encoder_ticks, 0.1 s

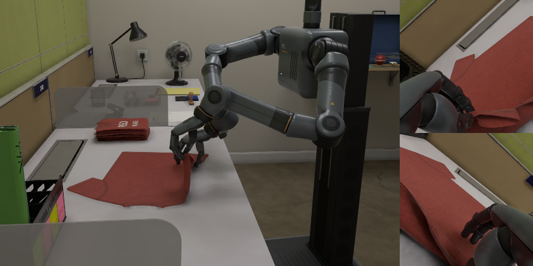R joints 81 14 -96 80 -146 79 -67, 541 80 777, 20 -5 -98, 95 -23 21, 50, tips 17 13 124, 27 80 125, 6 80 124, -16 80 121. L joints 13 44 -14 113 38 -73 18, 581 277 881, 0 0 -100, -97 23 0, 0, tips 18 -47 120, 25 -60 125, 6 -56 124, -13 -51 121. Torso joints 633. Base. Camera 780 1629 1364, -17 -94 -29, -98 18 0
2966,2212,952,2956,387,2945,1282,50,17,13,124,27,80,125,6,80,124,-16,80,121,2194,2553,1888,3336,2483,1223,2250,0,18,-47,120,25,-60,125,6,-56,124,-13,-51,121,633,0,0,2048

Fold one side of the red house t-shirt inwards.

2970,2245,942,2998,387,2948,1294,50,17,13,124,27,80,125,6,80,124,-16,80,121,2194,2553,1887,3336,2482,1222,2251,0,22,-71,107,23,-37,115,6,-46,119,-13,-51,121,633,0,0,2048
